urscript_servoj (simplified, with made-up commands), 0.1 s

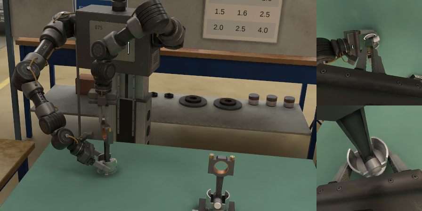R joints 70 5 -121 67 -13 34 -129, 452 97 33, -35 74 -57, 90 43 0, 79. L joints 116 5 -126 118 -49 9 -150, 426 78 219, 0 -1 -100, -21 98 -1, 13. Torso joints 794. Camera 1977 725 969, -89 -24 -38, -28 96 4
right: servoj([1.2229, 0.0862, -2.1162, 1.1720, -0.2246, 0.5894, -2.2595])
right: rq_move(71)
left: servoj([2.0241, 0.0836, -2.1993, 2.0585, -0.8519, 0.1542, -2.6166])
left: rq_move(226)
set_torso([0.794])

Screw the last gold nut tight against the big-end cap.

right: rq_move(101)
left: servoj([2.0217, 0.0853, -2.1963, 2.0582, -0.8559, 0.1533, -2.5765])
left: rq_move(249)
